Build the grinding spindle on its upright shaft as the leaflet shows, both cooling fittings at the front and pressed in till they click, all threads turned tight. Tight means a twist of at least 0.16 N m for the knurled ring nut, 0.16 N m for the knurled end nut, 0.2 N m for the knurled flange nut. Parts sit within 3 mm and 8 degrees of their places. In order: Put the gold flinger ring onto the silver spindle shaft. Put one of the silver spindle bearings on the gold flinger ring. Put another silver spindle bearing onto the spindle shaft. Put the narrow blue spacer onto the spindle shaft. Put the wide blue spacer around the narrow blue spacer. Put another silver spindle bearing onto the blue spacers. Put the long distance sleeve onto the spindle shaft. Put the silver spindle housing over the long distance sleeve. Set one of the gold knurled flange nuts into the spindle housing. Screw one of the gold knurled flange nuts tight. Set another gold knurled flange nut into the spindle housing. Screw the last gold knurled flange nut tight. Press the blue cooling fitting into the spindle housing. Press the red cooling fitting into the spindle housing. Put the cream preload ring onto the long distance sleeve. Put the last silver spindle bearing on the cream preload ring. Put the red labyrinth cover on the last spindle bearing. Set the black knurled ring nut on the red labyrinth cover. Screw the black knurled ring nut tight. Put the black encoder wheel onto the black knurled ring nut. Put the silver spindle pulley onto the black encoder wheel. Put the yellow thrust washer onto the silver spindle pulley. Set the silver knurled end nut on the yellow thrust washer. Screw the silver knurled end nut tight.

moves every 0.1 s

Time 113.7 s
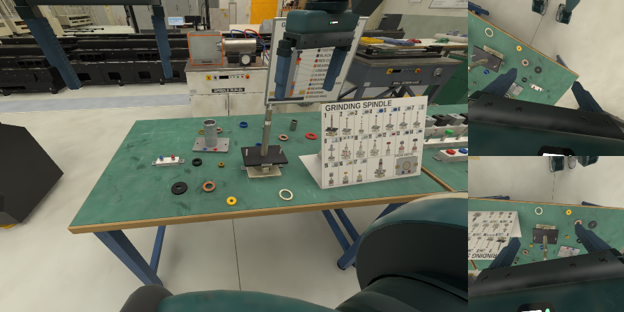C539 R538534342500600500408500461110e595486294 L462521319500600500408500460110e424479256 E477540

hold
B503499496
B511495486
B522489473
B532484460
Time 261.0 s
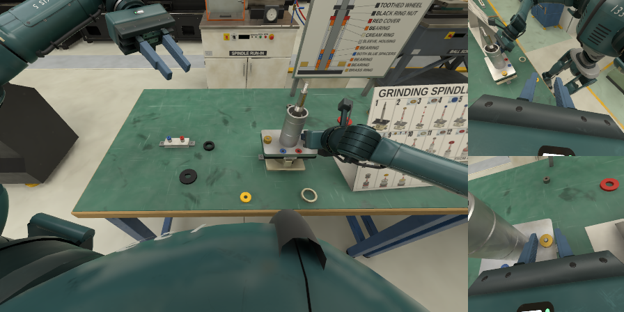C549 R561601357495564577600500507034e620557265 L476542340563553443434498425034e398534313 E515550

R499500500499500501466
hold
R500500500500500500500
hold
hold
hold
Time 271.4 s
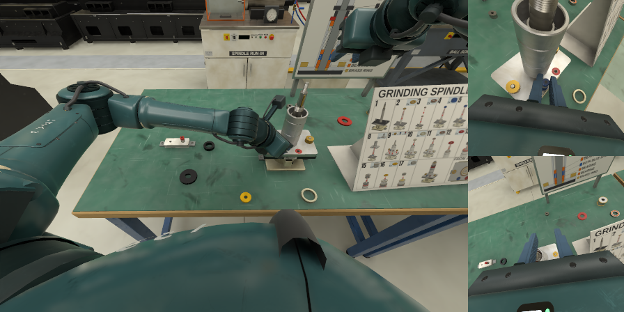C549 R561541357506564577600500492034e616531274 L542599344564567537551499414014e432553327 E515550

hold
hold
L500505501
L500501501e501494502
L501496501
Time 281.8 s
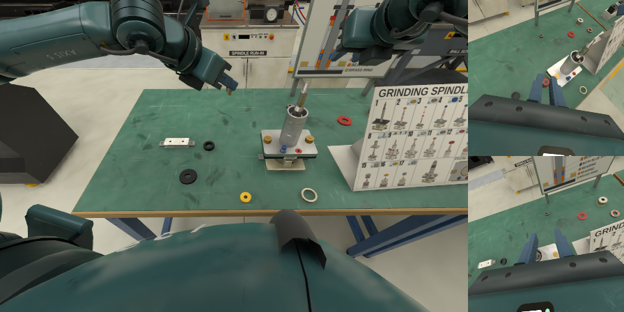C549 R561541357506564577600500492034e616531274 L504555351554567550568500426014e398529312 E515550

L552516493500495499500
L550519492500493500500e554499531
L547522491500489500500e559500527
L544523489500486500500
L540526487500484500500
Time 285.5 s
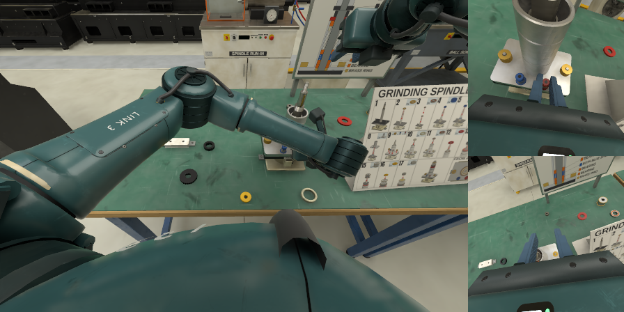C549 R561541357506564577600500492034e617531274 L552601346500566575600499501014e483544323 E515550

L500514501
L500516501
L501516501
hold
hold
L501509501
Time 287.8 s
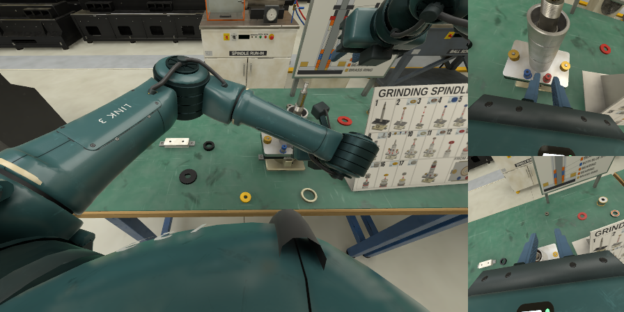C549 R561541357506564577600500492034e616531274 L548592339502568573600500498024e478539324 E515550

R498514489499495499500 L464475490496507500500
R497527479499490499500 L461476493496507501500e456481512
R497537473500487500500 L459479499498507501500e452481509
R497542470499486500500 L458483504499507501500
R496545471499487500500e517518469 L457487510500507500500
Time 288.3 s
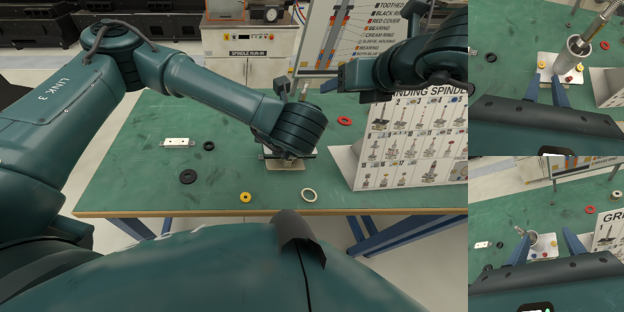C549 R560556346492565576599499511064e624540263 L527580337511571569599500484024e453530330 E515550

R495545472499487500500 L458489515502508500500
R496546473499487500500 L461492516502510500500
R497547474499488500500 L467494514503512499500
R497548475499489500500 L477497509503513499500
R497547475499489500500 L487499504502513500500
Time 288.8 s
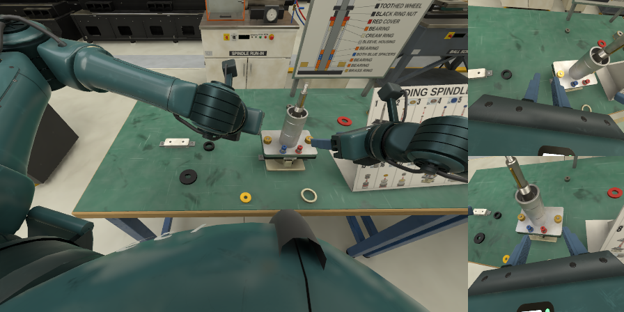C549 R558582331475566571594499534064e631550245 L508576344527568568593499464024e422529325 E515550

R497547476499489500500e505509476 L495500501501508500500
R497548478499490500500e503510480
R498548481500491500500e501512483
R499546483500493500500e500511487 L500500501500500500500
R499535488499495500500
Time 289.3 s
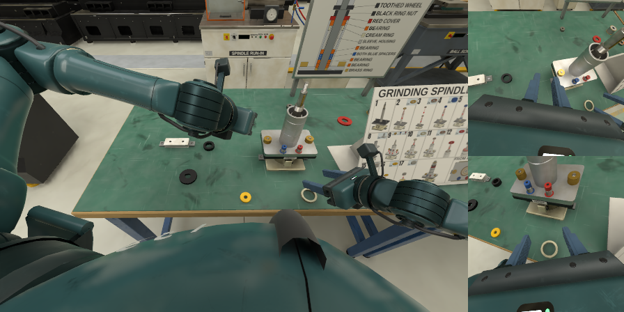C549 R556608319462566565586500550064e632556235 L507576344532567567590500457024e417529324 E515550

R499523495
R500513498500499500500 L500500500
R500506499
R500502500
hold
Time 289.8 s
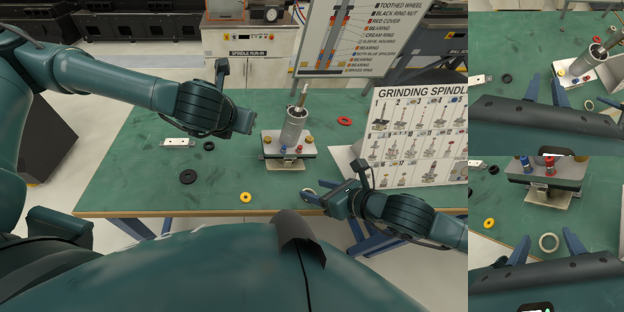C549 R556615318461566564585500552064e632558234 L507576344532567567590499457024e417529324 E515550

hold
hold
R500500500
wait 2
R500508500
R500515500
R500516500
R500512500
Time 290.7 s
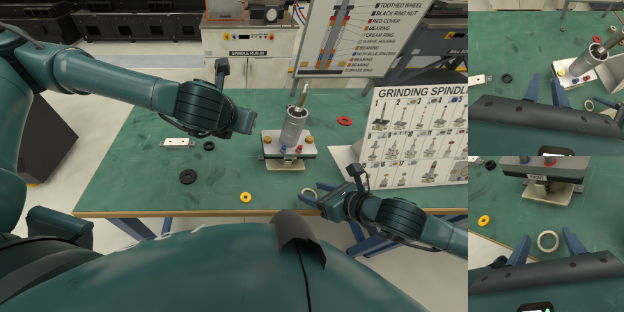C549 R555620318460566564585500552064e631561234 L507576344532567567590499457024e417529323 E515550

R501507500
R500502499
hold
R500500500499500500477
hold
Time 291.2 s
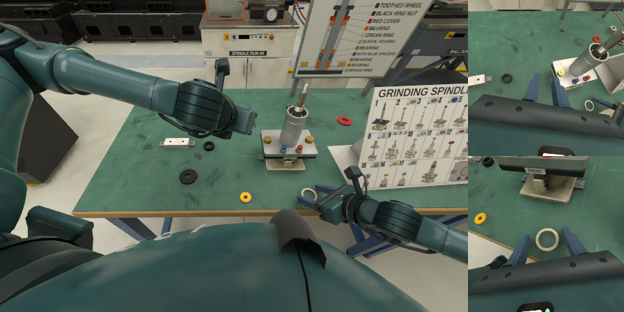C549 R556621318461567563585501552060e631562234 L507576344532567567590499457024e417529324 E515550

hold
hold
hold
hold
R500500500500500500492
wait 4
R500483500
R500466501
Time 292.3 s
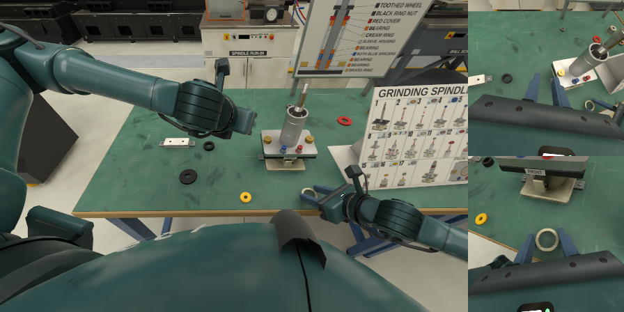C549 R556621318461567563585501552046e631560234 L507576344532567567590499457024e417529324 E515550

R499456503e506478502
R497453506500499500500e505478505
R496452509e503481508
R495452512500499500500e501483512
R493452514e500482516
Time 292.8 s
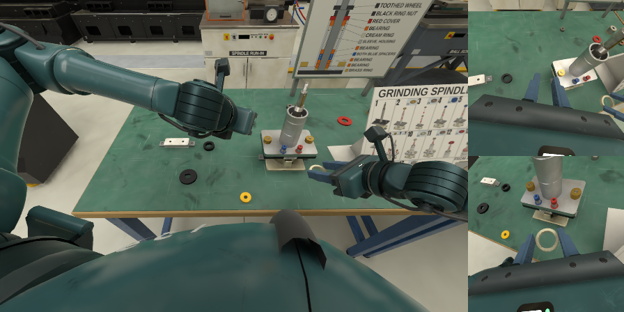C549 R555596321460567563585500553046e633549238 L507576344532567567590499457024e417529324 E515550

R493454515
R493453518
R493455520
R493456522
R493457524501501500500
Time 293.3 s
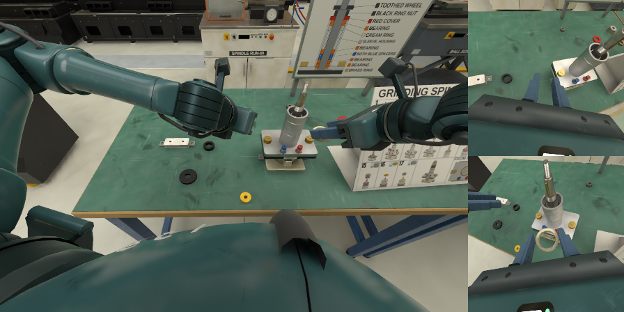C549 R551571330461567562585500553046e631541250 L507576344532567567590500457024e417529324 E515550

R492460528
R492463532501501500500e485482530 Le499500500
R491469535
R491476534
R492487527
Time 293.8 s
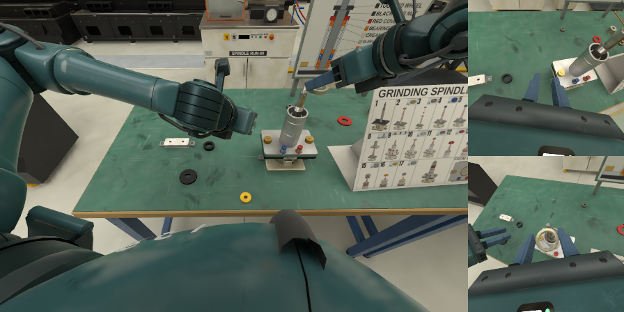C549 R546550349462567564585499552046e622533266 L507576344532567567591500457024e417529324 E515550

R493496518
R496500511
R498500505
hold
R500500500
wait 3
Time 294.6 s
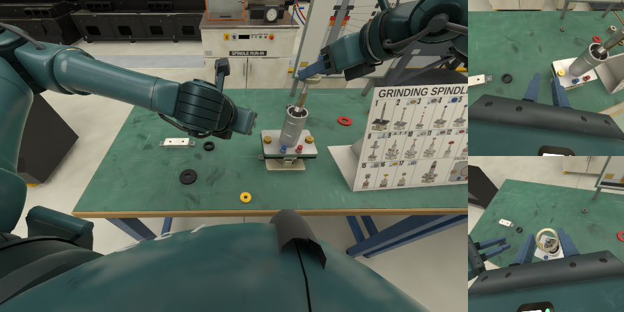C549 R544549355462567564585499552046e619532271 L507576344532567567590499457024e417529324 E515550

R498512502499500500490
R497525503
R498537503
R500542501
R500537499
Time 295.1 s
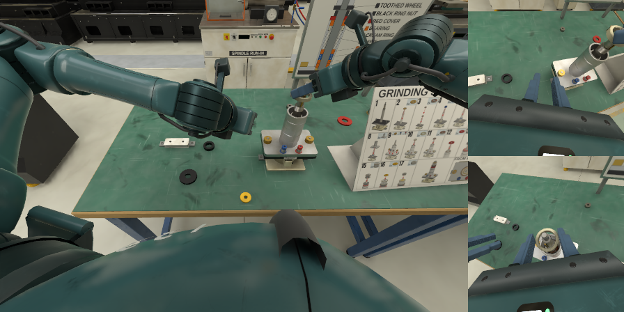C549 R543563356462567563585499552046e619539270 L507576344532567567590499457024e417529323 E515550

R500529499
R500519500e502507497
R501511500e501503498
R500505500e501500499
hold
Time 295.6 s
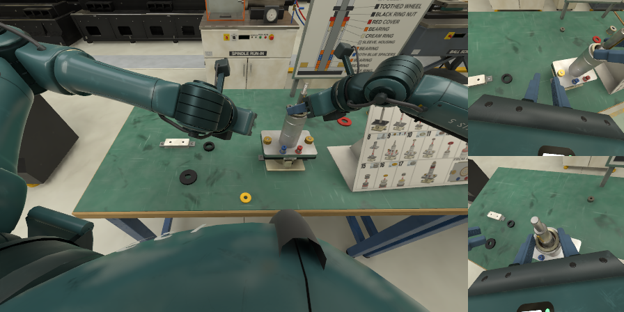C549 R543574356462567563585499552046e619544270 L507576344532567567590499457024e417529324 E515550

hold
R500500500
R500500500500500500510
R500500500500500500508
hold
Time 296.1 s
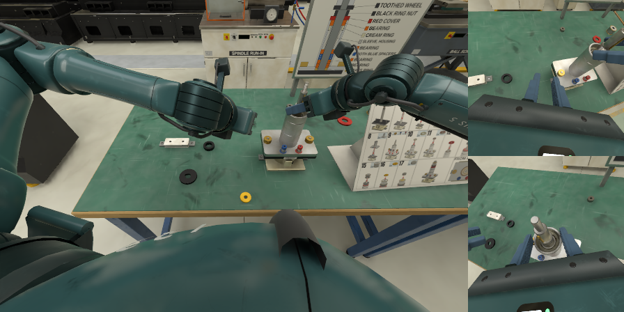C549 R543573356462567563585499552054e620543270 L507576344532567567590499457024e417529324 E515550

hold
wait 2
R506488489 L500487500e500489498
R513474478 L500474500
R515464475 L500467499
R513462478 L500468499
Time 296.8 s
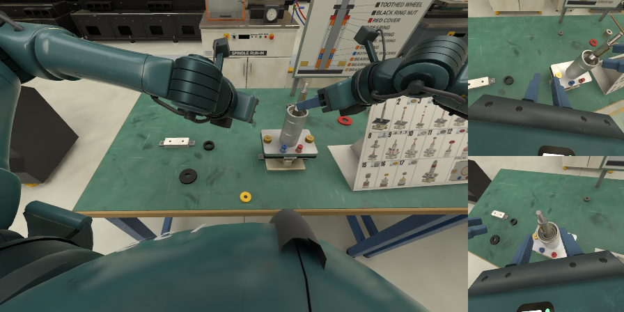C549 R548563348462567564585499552054e624539264 L507566344532567567590499457024e416523322 E515550

R510468483 L499475500
R507477488 L500483501
R503489494 L500491501
R501497499
L500500500
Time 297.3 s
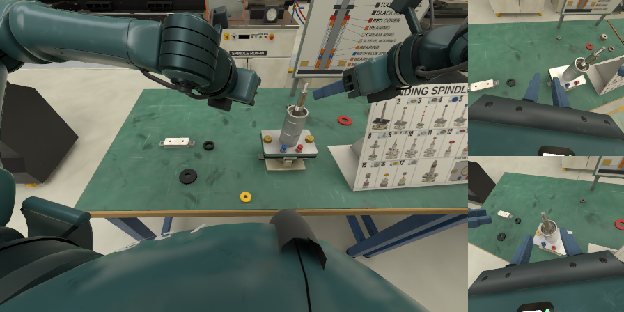C549 R551553343462567563585499552054e627535259 L507558344532567567590500457024e415519321 E515550

hold
R500499500
R500495500e501492499 L500495500e499492499
R500488500e501485499 L500487500e499485499
R500480500e500482500 L500480500e499482500
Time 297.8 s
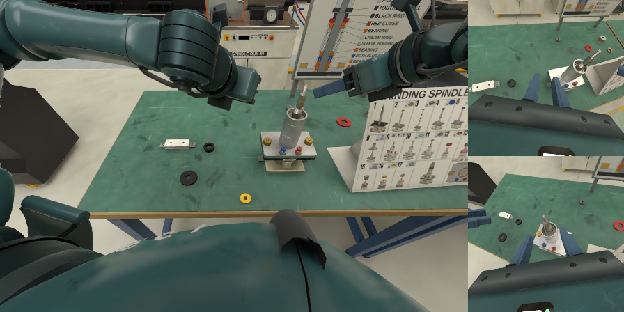C549 R551552343462567563585499552054e627535259 L507557344532567567590500457024e415519321 E515550

R500478500e500481500 L500479500e499481500
R499480500e500482500 L500480500e499481500
R500482500e500482500 L500481500e499481500
R500482500e501482499 L500482500e500482500
R500484500e501483499 L500484500e500483500
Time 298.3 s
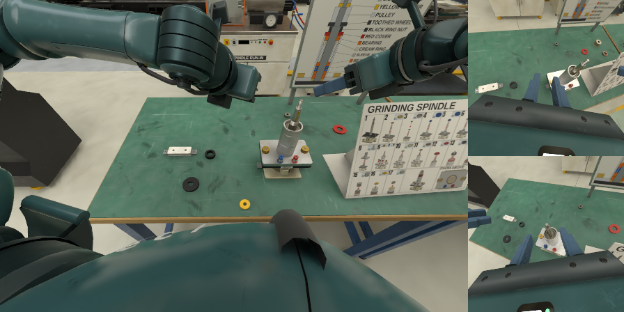C549 R551551343462567563585499552054e626534259 L507557344532567567591500458024e415519321 E515550

R500489500e501486498 L500490500e500486501
hold
hold
hold
hold
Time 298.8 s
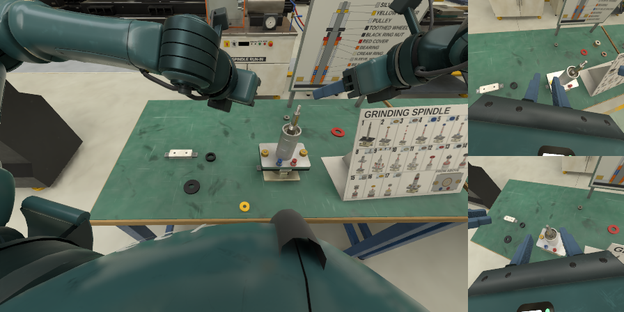C549 R551553343462567563585499552054e627534259 L507559344532567567590500457024e415519321 E515550

hold
B501499500
B502497502
B502494504
B503491505
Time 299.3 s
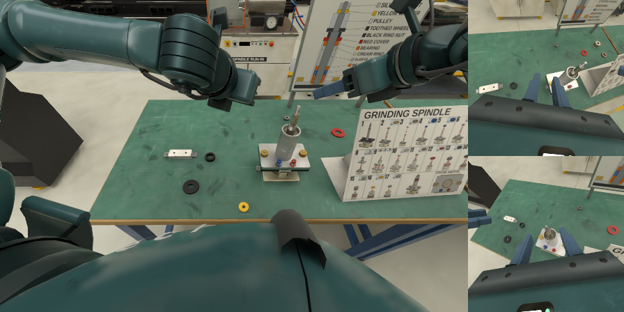C549 R551553343462567563585499552054e626534259 L507558344532567567590499457024e415519321 E515550

B505488506
B506485508
L501500501 B507482510
B508480512
B509478514
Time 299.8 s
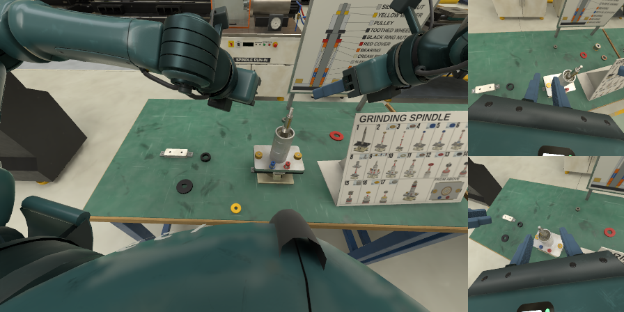C549 R551553343462567563585499552054e625534258 L507558344532567567591500457024e415519322 E515550

B510475515
B511472516
B512471517
B513469518
B514467519
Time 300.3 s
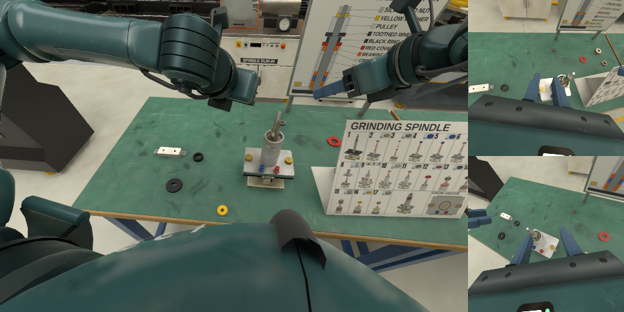C549 R551553343462567563585499552054e625534258 L507558344532567567591499457024e414519322 E515550

B514466520
B515465520
B515463521
B516462522
B516462522
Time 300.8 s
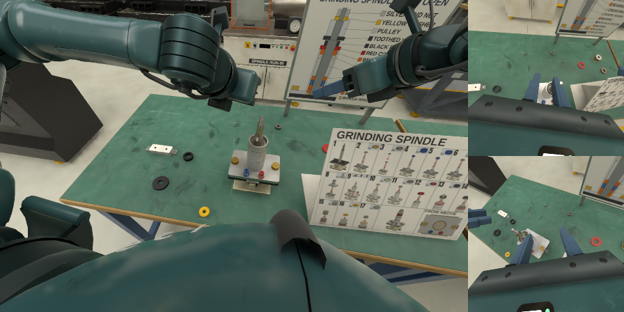C549 R551553343462567563585499552054e625534258 L507558344532567567591500457024e414519322 E515550

B516462522
B516461523
B516462522
B515462522
B515463522
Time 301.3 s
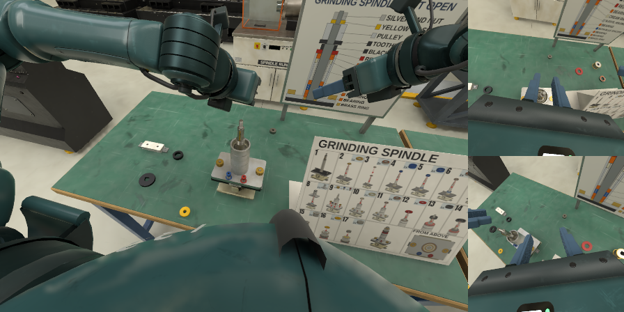C549 R551553343462567563585499552054e625534258 L507558344532567567591500457024e414519322 E515550

B515464521
B515465520
B514465520
B514467519
B513469518
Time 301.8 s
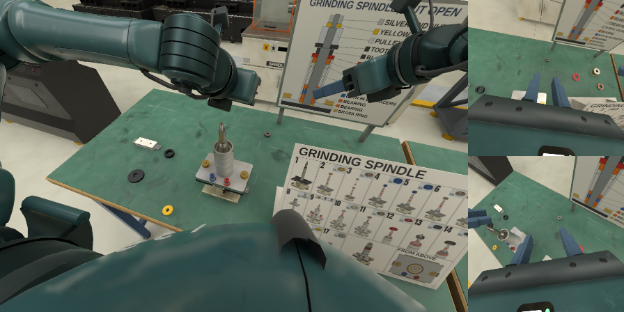C549 R551553343462567563585499552054e625534258 L507558344532567567591500457024e414519322 E515550

B512471517
B511473516
B510476514
B509478513
B508480512
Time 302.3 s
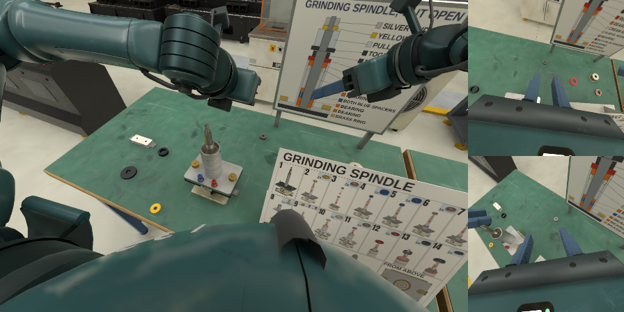C549 R551553343462567563585499552054e626534258 L507558344532567567591500458024e415519321 E515550

B507483510
B506485508
B504488506
B503492505
B502495503
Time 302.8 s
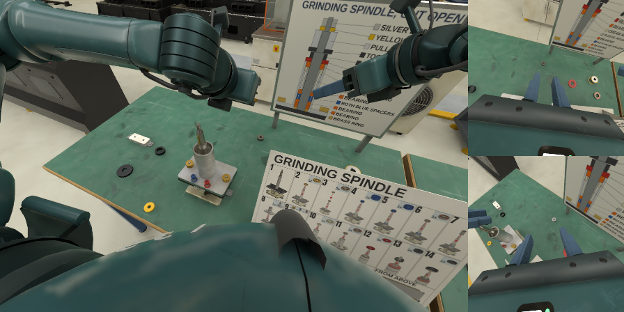C549 R551553343462567563585499552054e626534259 L507558344532567567591500458024e415519321 E515550

hold
hold
hold
R517503504500500500511 L500482500
R536507508 L500464500
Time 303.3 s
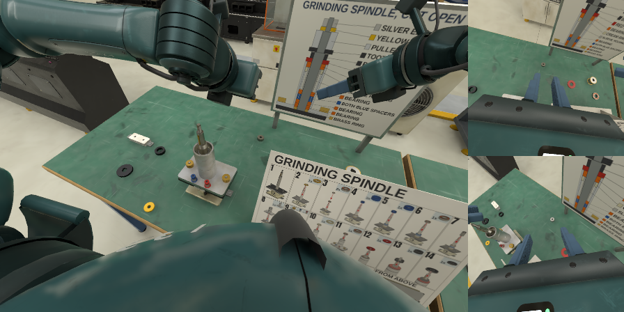C549 R556554344462568563585499552062e628535257 L507553344532567567591499457024e416517321 E515550

R547510510 L501453499
R549511511500499500500 L501449500e502476492
R549515510 L500447501e503475491
R548519508500498500500 L499447501e504478492
R546526505499497499500 L500448500e506479492
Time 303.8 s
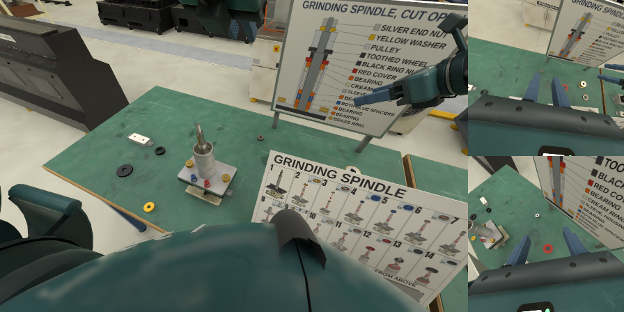C549 R583562350460568562584499554065e632539247 L507525345532567567591500458024e416505317 E515550

R543531503499496499500 L501448500e508478492
R538537500498495499500 L500449500
R533541497498494498500 L500453500
R529545494498493497500 L500463500
R526546492498492498500 L500474500
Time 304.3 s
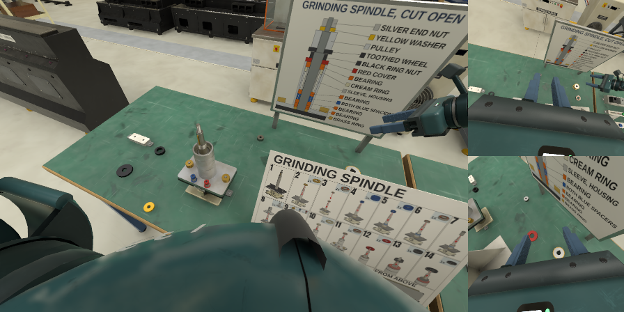C549 R601585348456571554577499564065e632546243 L507500345531567567591500458024e421495313 E515550

R521547487498491499500 L500487501
R516547482499489499500
R509546476500488499500 L500500500
R502544471501486501500
R495541467502485502500
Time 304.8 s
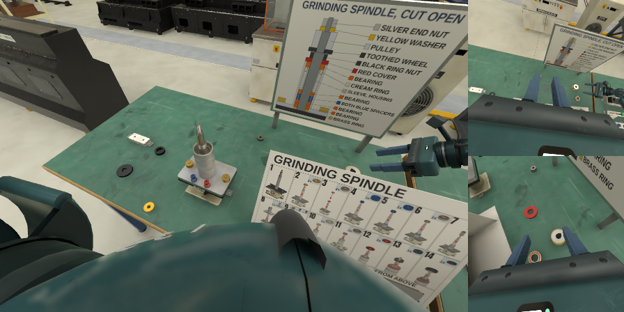C549 R607610336444571542561500580065e632555239 L507498345531567567591500458024e422494312 E515550

R490540465502485503500
R488539466502486503500e499510490
R490538470502487502500
R494530480501491502500
R497521490500496501500
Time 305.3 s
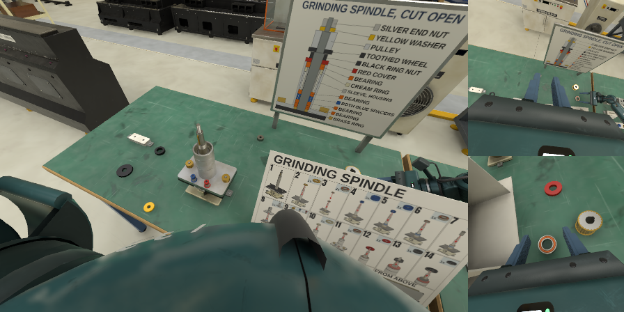C549 R602629321433567531542500591065e631562234 L507498345531567567591500458024e422494312 E515550

R498513496500498500500
R499507498
hold
hold
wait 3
R500508500
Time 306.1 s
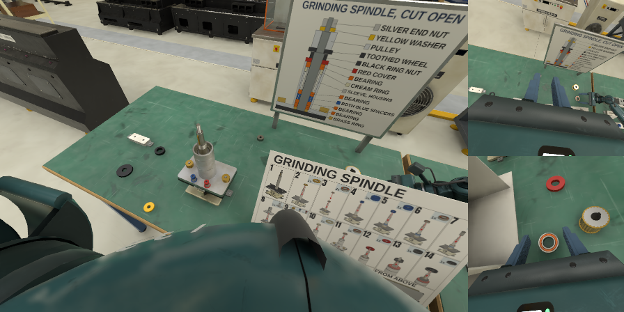C549 R602632320432567530541500591065e630563235 L507498345531567567591500458024e422494312 E515550

R500515500
R499516500
R500512500
R500507499
hold
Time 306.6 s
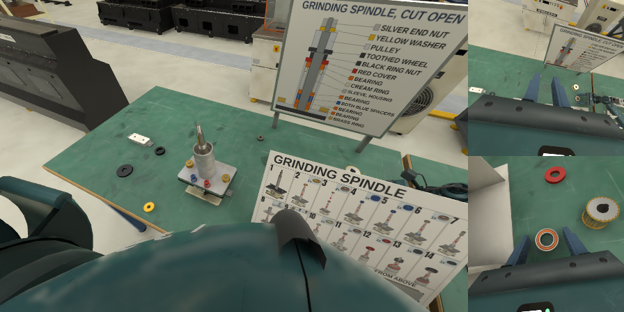C549 R602638320432567530541500591065e628567237 L507498345531567567591500458024e422494312 E515550

hold
R500500500500499500476
hold
hold
hold
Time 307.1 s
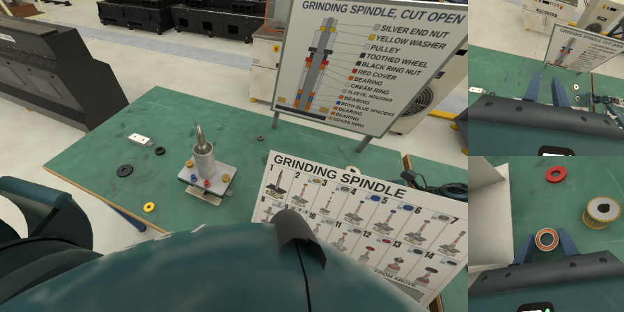C549 R602638320432567530540500592046e628567237 L507498345531567567591500458024e422494312 E515550

hold
hold
R500500500500500500493
R500500500500500500504
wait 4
R500482500
R500463502
R498453507500497500500
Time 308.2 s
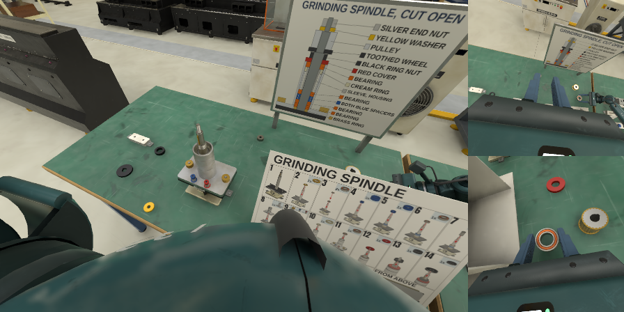C549 R602631320432567530540500592046e630563235 L507498345531567567591500458024e422494312 E515550

R495451512500494501500
R493451517500492501500
R490452520500490501500
R488453521500490500500
R483455521500491500500e495487528
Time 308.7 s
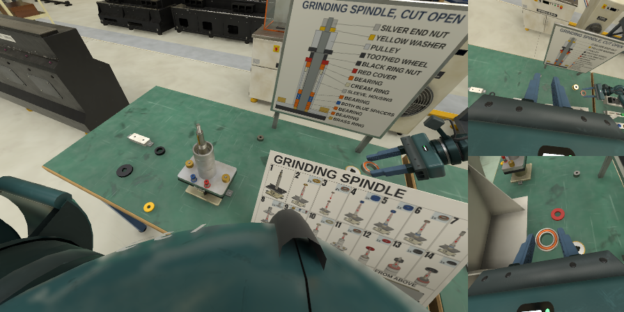C549 R597602330428567518524500597045e630557244 L507498345531567567591500458024e422494312 E515550

R476457518500493500500
R470459515500494500500
R465463512
R462465510500498500500
R459467507
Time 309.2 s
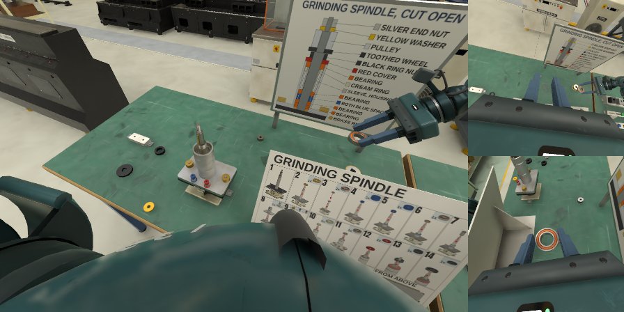C549 R578580337428568512516500599045e627550255 L507498345531567567591500458024e422494312 E515550

R457469506500500501500
R456471506500502501500
R455472505
R454474503500502500500e492488516
R453475503501502500500e491486517
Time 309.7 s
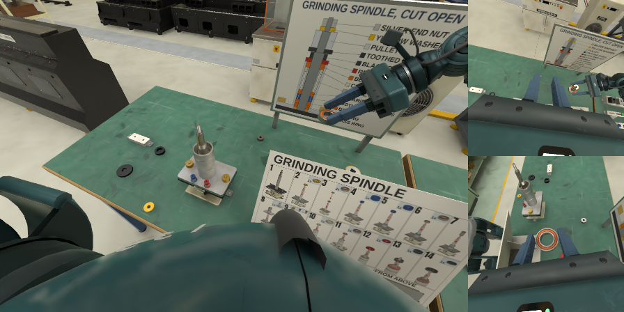C549 R553565340428568514519500598045e624545263 L507498345531567567591500458024e422494312 E515550

R453477502501503501500
R452479501500503501500
R451480501500503500500
R450483501500503500500
R448488499500504500500
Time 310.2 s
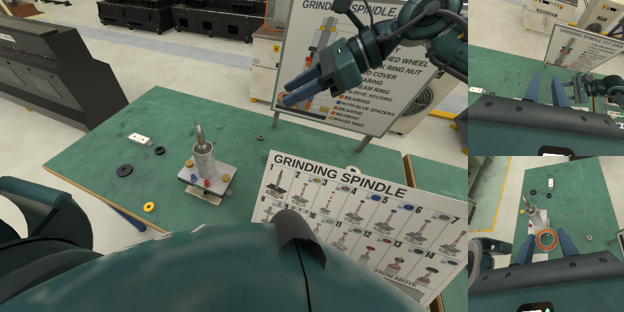C549 R526554340429568519525500597046e616538275 L507498345531567567591500458024e422493312 E515550

R448493497500505500500
R449498495500505501500
R450505494500505501500
R450512493501505500500
R451516492501506500500
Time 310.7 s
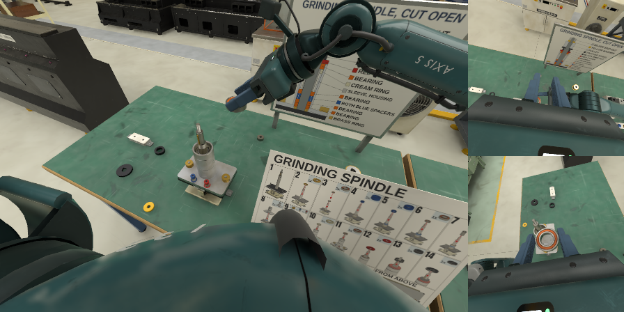C549 R500556337430567525533499594045e603533286 L507498345531567567591500458024e422493312 E515550

R453517493500506500500
R456517494500505500500
R468514498
R480510501500502500500
R490506502
